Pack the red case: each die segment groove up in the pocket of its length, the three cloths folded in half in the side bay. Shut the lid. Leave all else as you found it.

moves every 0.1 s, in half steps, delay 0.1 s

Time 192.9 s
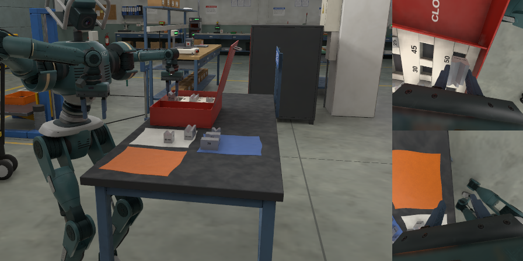C516 R408586590500600500400500500059e343519552 L469599752500600500402500518036e404550788

L500514500
hold
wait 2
L499498497
L499502497
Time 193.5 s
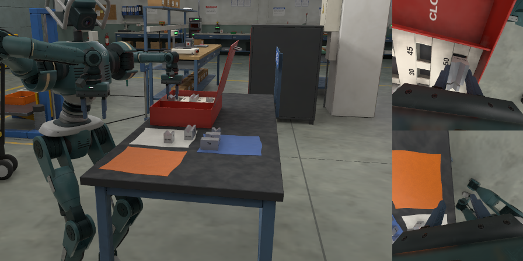C516 R408586590500600500400500500059e343519552 L469602752500600500402500518036e403550788

L499504497
L499506497
L498508499
L498508499
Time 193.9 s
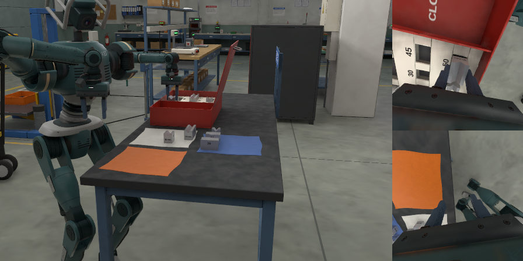C516 R408586590500600500400500500059e343519552 L469603752500600500402500518036e403550788

L500504500
L500504500
L500502500
L500502500
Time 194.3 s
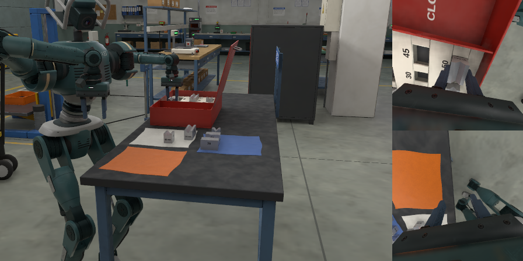C516 R408586590500600500400500500059e343519552 L469605751500600500402500518036e403550788

hold
hold
hold
L500498500
L499500502
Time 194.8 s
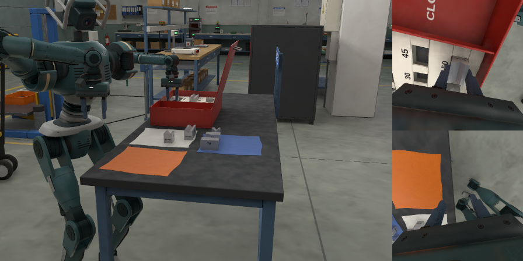C516 R408586590500600500400500500059e343519552 L469606751500600500402500518036e403550788

L499504502
L499506502
L500506500e500506500
L500506500e500506500
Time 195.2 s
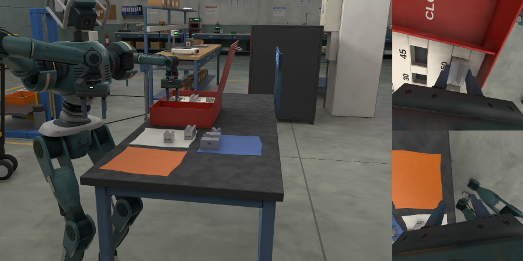C516 R408586590500600500400500500059e343519552 L469608751500600500402500518036e403550788

L499504502e498504499
L499502502
hold
hold
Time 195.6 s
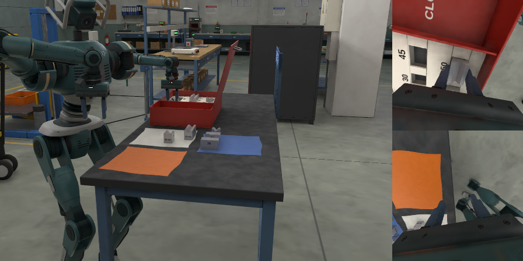C516 R408586590500600500400500500059e343518552 L469608751500600500402500518036e403551788

hold
L499506502501498498514
hold
L500504500500500500500
hold
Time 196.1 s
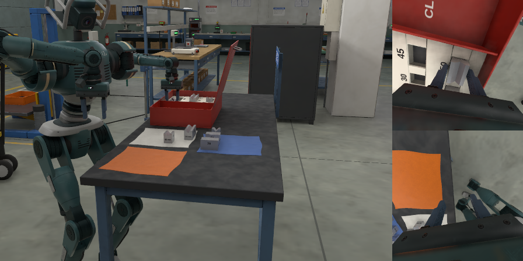C516 R408586590500600500400500500059e344518552 L469609752500600500402500517050e403551788

hold
hold
L500478500
L499454497
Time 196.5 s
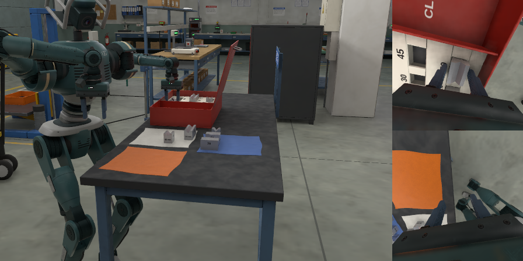C516 R408586590500600500400500500059e344518552 L469609752500600500402500518050e403551788

L499432488e508494501
L501422472e527492503
L506444443e552492506
L507476416e576492506
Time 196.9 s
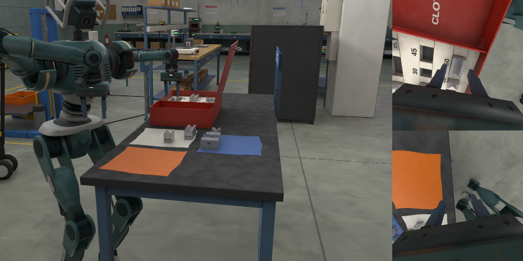C516 R408586590500600500400500500059e344518551 L469598750500600500402500518050e405549788

L510494399e598490500
L509498397e611490491
L509500397e617492482
L510500399e622494471
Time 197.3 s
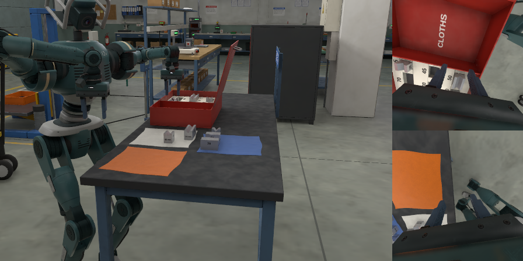C516 R408586590500600500400500500059e344518552 L471593730500600500402500518050e425547788

L510500399
L510498399
L508500398
L508500398
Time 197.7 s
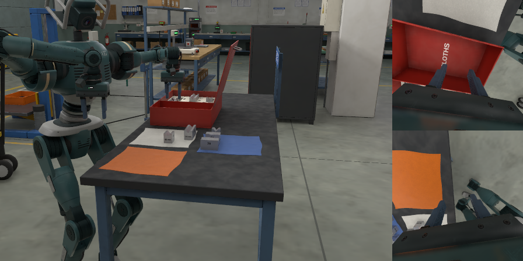C516 R408586590500600500400500500059e344518552 L473593708500600501402500518050e452546779

L505504399
L503506400498500499503
L498510401
L496514400
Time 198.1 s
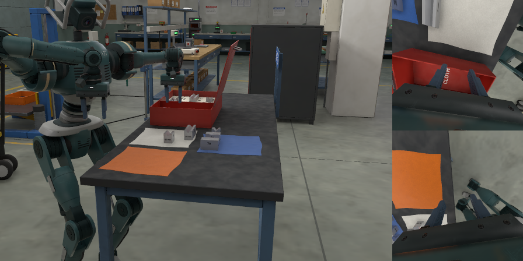C516 R408586590500600500400500500059e344518552 L474594687500600501402500517053e474546761

L496516400e559502397
L495516399499500502503e549498395
L495514399
L496514402498498499500
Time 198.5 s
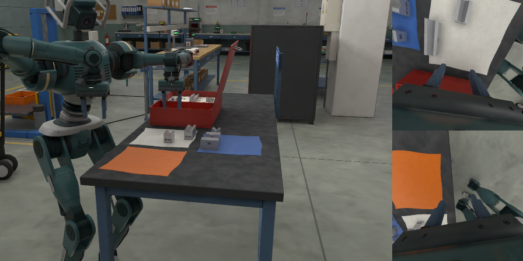C516 R408586590500600500400500500059e344518552 L473597665500600501402500517056e487547739

L496516402
L496522406
L496544421
L499564443500500500503
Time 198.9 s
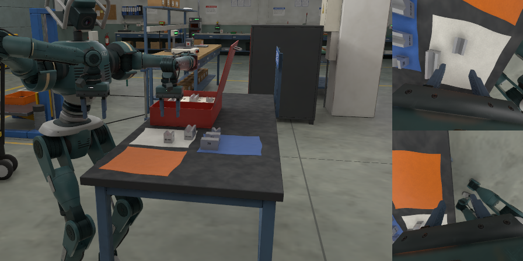C516 R408586590500600500400500500059e344518552 L472601644500600501401500516056e492549717

L500570470
L501564492
L502548501
L501534503
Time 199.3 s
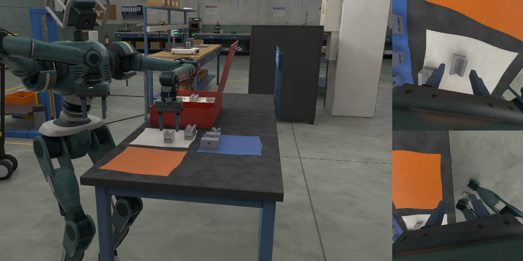C516 R408586590500600500400500500059e344518552 L472613636500600501401500516059e491555709

L500516500
hold
L500500500
L500500500498500499460
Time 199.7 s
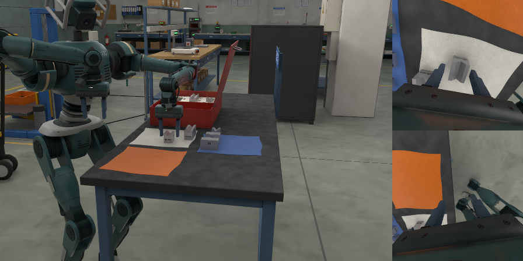C516 R408586590500600500400500500059e343518552 L472619637500600501401500517059e491557709

L500500500500500500460
L500500500499500502460
L500500500499500502460
L500500500500500500463
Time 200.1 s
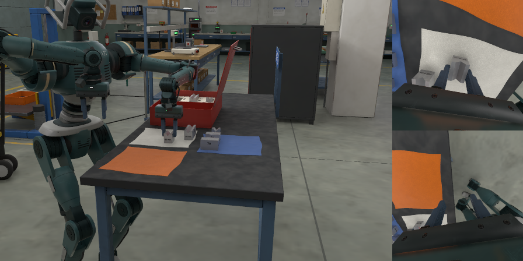C516 R408586590500600500400500500059e343518552 L472619637500600500401500517036e491558709

hold
hold
hold
L500478500e503484503
L500454500e504472502
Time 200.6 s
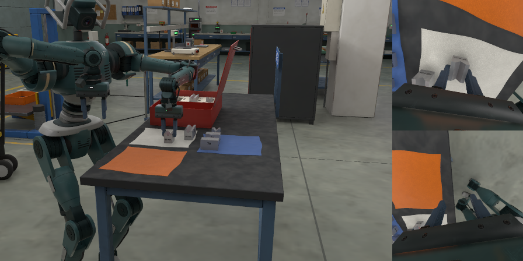C516 R408586590500600500400500500059e343518552 L472619637500600500401500517036e491558709

L500424500
L501404503
L502396514
L506406531
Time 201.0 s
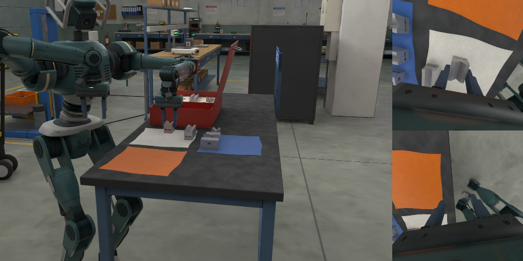C516 R408586590500600500400500500059e343518552 L472605637500600500401500517036e492551709

L511434560
L515464583
L517484595
L518492598500502500500e477492606
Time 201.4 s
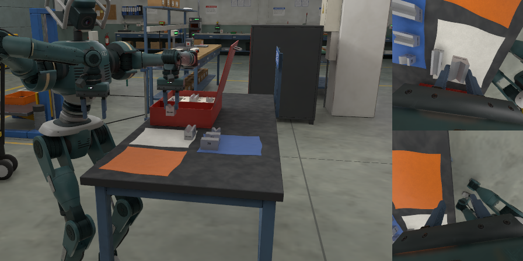C516 R408586590500600500400500500059e343518552 L475591648500600500401500516036e491546721

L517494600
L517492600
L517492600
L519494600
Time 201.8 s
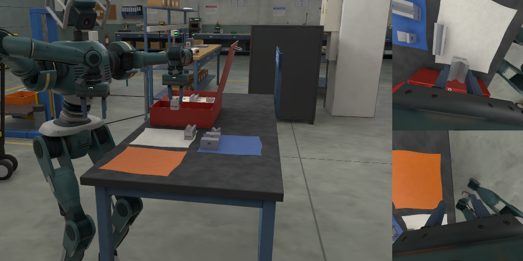C516 R408586590500600500400500500059e343518552 L478590669500600500402500517036e485545744

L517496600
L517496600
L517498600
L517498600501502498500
